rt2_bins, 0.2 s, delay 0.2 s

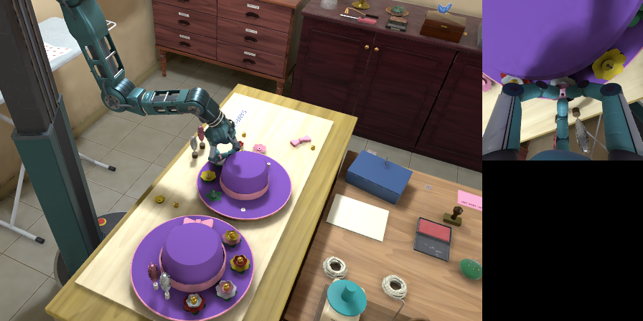R 462 -140 64, 0 0 -100, -100 4 0, 12, tips 0 -14 136, 12 7 137, -13 7 136. Base. Camera 351 -1162 1001, 13 72 -68, 99 -13 5

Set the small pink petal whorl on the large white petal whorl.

0 128 128 127 128 128 128 255 128 128 128 128 128 128 128 128 128 128 128 128
